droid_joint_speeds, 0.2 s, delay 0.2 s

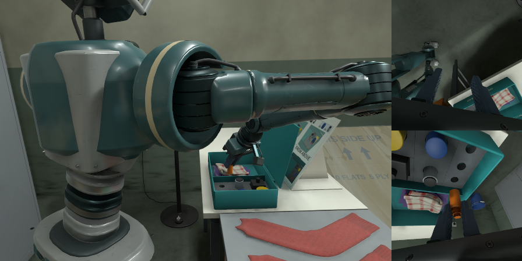R joints 92 49 -116 115 83 -32 -3, 429 -87 953, 19 54 -82, -94 34 0, 16. L joints 123 69 -106 129 108 -94 -41, 332 267 1125, 0 1 -100, 99 -17 0, 50. Torso joints 466. Base. Camera -284 -481 1309, 77 58 -28, 60 -80 -3

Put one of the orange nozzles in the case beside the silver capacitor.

[-0.26, -0.13, -0.05, -0.20, -0.30, 0.17, 0.14, 0.90, 0.00, 0.00, 0.00, -0.01, 0.00, 0.00, -0.01, 0.55, -0.003, 0.000, 0.000, 0.00]
